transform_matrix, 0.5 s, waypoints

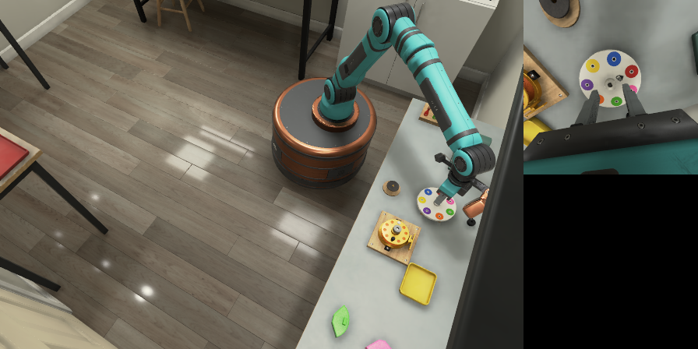R 600 -578 874, 0 0 -100, 35 94 0, 42. Base. Camera 330 -1342 1952, -26 46 -85, 89 45 -3
matrix: -0.938 0.348 0.003 0.600 0.348 0.938 0.004 -0.578 -0.001 0.005 -1.000 0.874; gripper: 0.042
base: 0.000 0.000 0.000

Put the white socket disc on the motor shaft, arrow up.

matrix: -0.938 0.348 0.003 0.600 0.348 0.938 0.004 -0.579 -0.001 0.005 -1.000 0.839
